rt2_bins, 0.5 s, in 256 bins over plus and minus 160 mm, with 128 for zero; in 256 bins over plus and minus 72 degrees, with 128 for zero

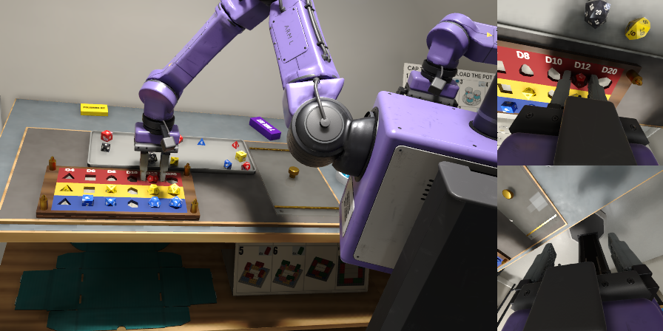R 358 19 1114, 0 0 -100, 0 -100 0, 94. L 277 569 891, 0 0 -100, 36 -93 0, 33. Base. Camera -661 319 1519, 86 3 -50, 15 -97 19

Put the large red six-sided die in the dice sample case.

0 128 128 128 128 128 128 0 134 135 154 128 128 123 165 128 128 128
